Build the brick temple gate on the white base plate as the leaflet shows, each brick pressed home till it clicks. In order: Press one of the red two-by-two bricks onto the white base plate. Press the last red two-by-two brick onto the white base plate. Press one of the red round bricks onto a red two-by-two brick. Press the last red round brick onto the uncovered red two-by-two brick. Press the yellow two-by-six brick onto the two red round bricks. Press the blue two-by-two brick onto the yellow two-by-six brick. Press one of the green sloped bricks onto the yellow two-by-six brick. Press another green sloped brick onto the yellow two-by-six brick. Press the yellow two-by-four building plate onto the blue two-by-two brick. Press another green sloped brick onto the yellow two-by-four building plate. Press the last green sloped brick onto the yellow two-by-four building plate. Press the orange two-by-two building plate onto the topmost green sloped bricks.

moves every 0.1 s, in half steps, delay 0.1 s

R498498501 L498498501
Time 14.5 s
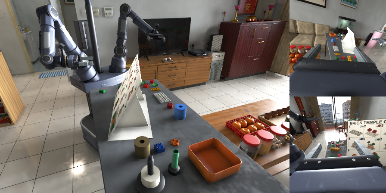C528 R420564486595507531531500405110e353502519 L521551582508507401401489491110e454498642

R498494501 L498494501
R498482501e500484500 L498482501e500484500
R500468500e500466497 L498468501e503466500
R500454500e500456500 L498454501e500456500
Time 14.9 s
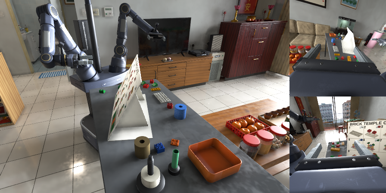C528 R420561486595507531531500405110e353501520 L521548582508507401401489491110e454497642

R498446501e499456508 L500446500e493458500
R498450501e500458507 L498450501e496458501
R498458501e500458500 L498458501e500460500
R500460503e500460500 L498460501e502458499
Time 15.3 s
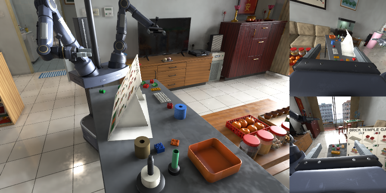C528 R420551486595507531531500405110e353491520 L520537582508507401401489491110e453488642

R498460501e500458500 L498458501e502458499
R498460501e500460497 L500460503e501458502
R500462500e499460496 L500462503e504460502
R500472500e500464490 L498472501e510462500
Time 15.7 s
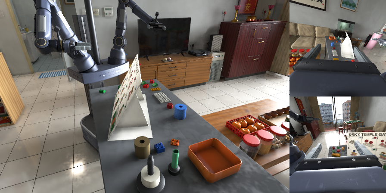C528 R420542486595507531531500405110e353482520 L521528582508507401401489491110e453479642

R498488501
hold
hold
hold
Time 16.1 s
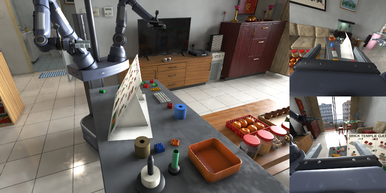C528 R420540486595507531531500405110e353477519 L521526582508507401401489491110e454474642

hold
B500501499
B500508491
B501521476
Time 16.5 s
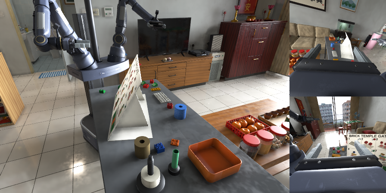C528 R420540486595507530530500405110e353477519 L521526582507507401401489492110e454474642

L504500505 B503536460
B505547447
B506555438
B506558435
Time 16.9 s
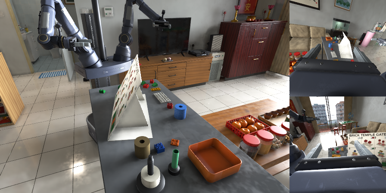C528 R419540495598507518518500402110e355477534 L531526577494507400401489505110e470474644

B505556436
B504549445
B504540454
B502525471
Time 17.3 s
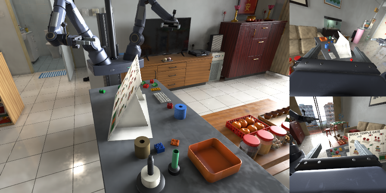C528 R419540507600507499499500400110e363477558 L544526567476507403403489523110e497474645

B501511488
hold
hold
hold
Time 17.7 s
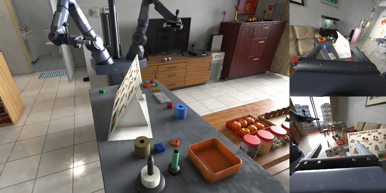C528 R418540509600507496496500400110e366477563 L545526565473507404404489526110e504474644

hold
R513522498500494507460 L486520488504502502460
R525550494500490517460 L470544473508502504460
R538572492499486526460 L460564460514504505460
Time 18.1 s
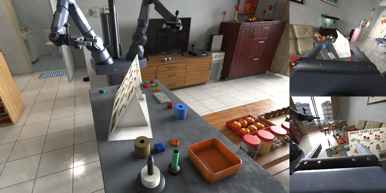C528 R421543509599511499499500400110e366478562 L544529563472509404404488527110e505474644

R546582491499482528500 L454576454517504503500
R551590488498480531460 L449584451518506501500
R548590487495480531468 L449582451518506501460
R549590489494480532500 L450582452519506499468
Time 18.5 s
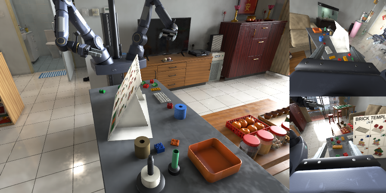C528 R431562506594532512513500401064e365483550 L534546552468519407406482528079e512475641

R547588490494480532500 L451582454519506496500
R546588488491480532500 L448584454521506495500
R545586487490482530500 L448582454521506492500
R546588488490482530500 L450582452519506489500
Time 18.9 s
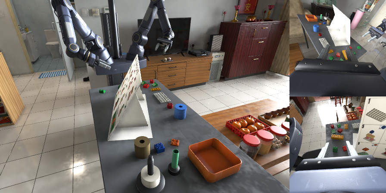C528 R441582503581553524529499404054e370489535 L523565541465534413407481530054e522479633

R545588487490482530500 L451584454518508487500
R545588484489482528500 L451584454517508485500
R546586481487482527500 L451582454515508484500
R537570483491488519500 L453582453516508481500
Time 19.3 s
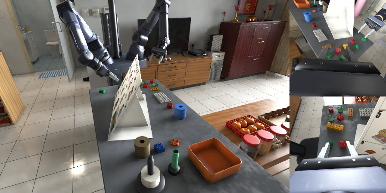C528 R450599500566569529541500409054e382497522 L513581532464547419407485533054e533486618

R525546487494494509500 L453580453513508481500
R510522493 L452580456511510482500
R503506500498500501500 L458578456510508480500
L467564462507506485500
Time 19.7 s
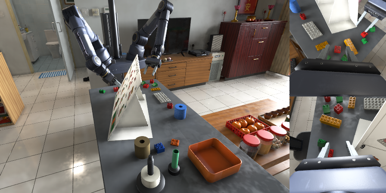C528 R456611497557576530547500411054e391504516 L502602520466561428408495539054e536495597

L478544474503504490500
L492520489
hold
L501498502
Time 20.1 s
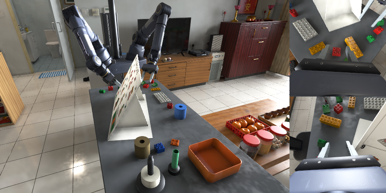C528 R457611497557577530546500411054e391504516 L497610515468564430409500542054e531501583

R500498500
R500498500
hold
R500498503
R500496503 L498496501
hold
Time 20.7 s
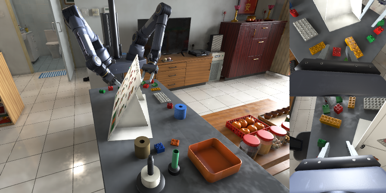C528 R457611497557577530546500411054e391504516 L498610515468564430409500541054e531501583

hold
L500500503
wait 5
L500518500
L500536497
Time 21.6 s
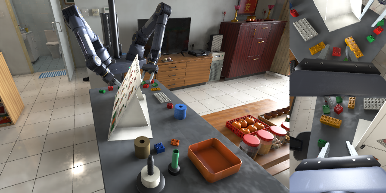C528 R457611497557577530546500411054e391503516 L498610515468564430409500541054e531500583

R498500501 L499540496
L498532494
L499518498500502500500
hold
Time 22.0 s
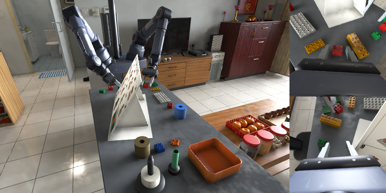C528 R456611497557577530546500411054e391503516 L497619513468564430409500542054e531507577

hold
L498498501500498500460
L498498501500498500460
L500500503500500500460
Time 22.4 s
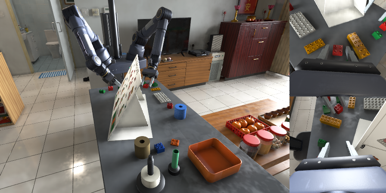C528 R456611497557577530546500411054e391503516 L497619513468564430409500542054e532507576

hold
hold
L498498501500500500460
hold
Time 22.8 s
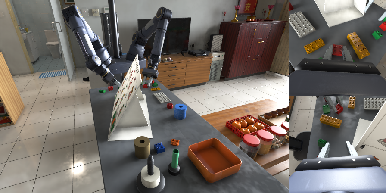C528 R456611497557577530546500411054e391503516 L497619513468564431409500542031e532507576

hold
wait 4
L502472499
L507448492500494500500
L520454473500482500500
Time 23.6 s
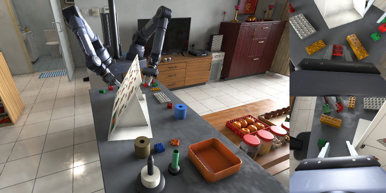C528 R456611497557577530546500411054e391503516 L498615513468564430409500541031e531506578

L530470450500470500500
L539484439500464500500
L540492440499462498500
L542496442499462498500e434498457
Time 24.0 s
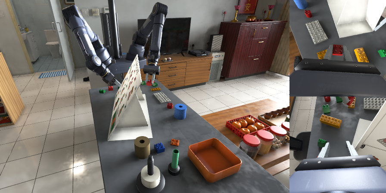C528 R456611497557577530546500411054e391503516 L505610502484565425402499520031e524500578

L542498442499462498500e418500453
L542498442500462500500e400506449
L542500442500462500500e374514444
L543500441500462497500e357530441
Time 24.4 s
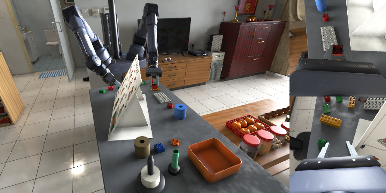C528 R456611497557577530546500411054e391503516 L514610489505565424400499492031e508500568

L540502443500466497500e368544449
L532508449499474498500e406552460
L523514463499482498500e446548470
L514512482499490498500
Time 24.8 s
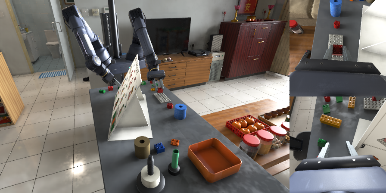C528 R456611497557576530546500411054e391503516 L521611477522565427404500471031e483508558

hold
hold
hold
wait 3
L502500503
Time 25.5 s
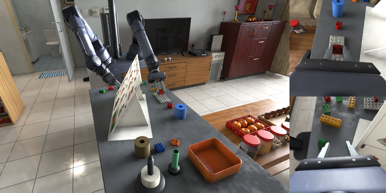C528 R456611497557576530546500411054e391503516 L522612475525564427405500468031e479512556

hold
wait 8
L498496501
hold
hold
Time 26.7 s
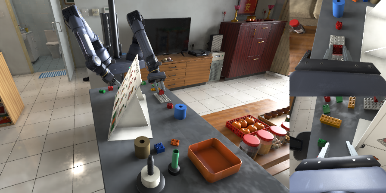C528 R456611497557576530546500411054e391503516 L522613476524564427405500468031e480512556

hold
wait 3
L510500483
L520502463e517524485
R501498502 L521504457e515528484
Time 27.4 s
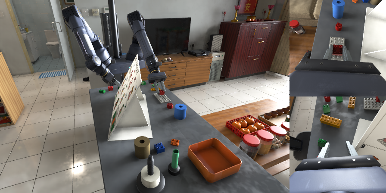C528 R456611497557576530546500411054e391503516 L524612473525564427405500468031e480512555

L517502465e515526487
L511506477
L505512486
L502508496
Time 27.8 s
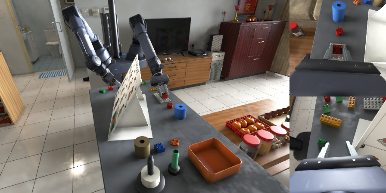C528 R456611497557576530546500411054e391503516 L527614466524564428405500468031e483518552

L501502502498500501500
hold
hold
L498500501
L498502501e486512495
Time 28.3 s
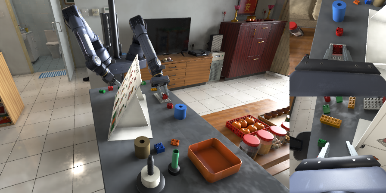C528 R456611497557576530546500411054e391503516 L527615465524564427405500468031e484519552

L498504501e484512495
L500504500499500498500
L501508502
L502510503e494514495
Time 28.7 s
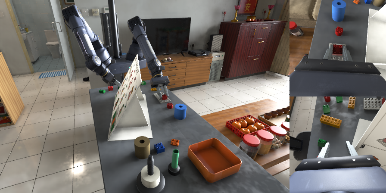C528 R456611497557576530546500411054e391503516 L527616465524564427405500468031e481521551

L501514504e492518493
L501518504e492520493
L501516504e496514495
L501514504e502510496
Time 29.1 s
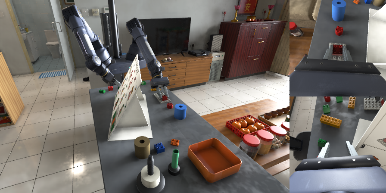C528 R456611497557576530546500411054e391503516 L527617465525563426405500468031e479523550

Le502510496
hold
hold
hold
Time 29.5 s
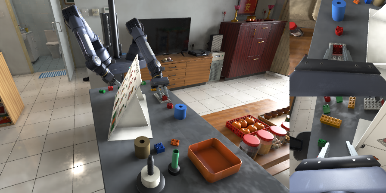C528 R456611497557576530546500411054e391503516 L527617465525563426405500468031e478523550

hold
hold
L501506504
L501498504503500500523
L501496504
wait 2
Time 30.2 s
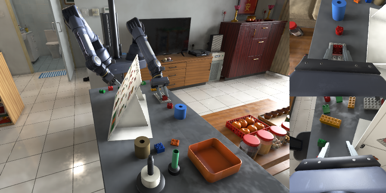C528 R456611497557576530546500411054e391503516 L527617465525564427405500468033e479523550

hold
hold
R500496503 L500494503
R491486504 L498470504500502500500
